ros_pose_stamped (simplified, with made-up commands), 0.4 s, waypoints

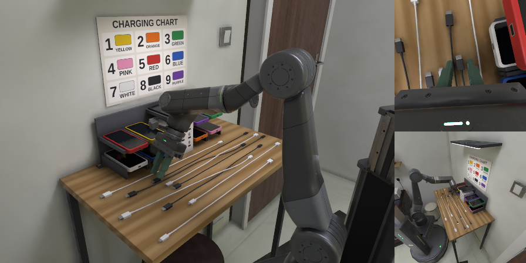R 396 -372 881, 47 18 -87, 36 -93 0, 27. Camera 550 414 1384, -31 -86 -41, -94 34 2
pose: {position: {x: 0.3957, y: -0.3717, z: 0.8814}, orientation: {x: -0.949, y: -0.176, z: -0.255, w: 0.049}}
gripper: {position: 0.0266}

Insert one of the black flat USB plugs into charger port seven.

pose: {position: {x: 0.3957, y: -0.3719, z: 0.8657}, orientation: {x: -0.951, y: -0.169, z: -0.255, w: 0.046}}
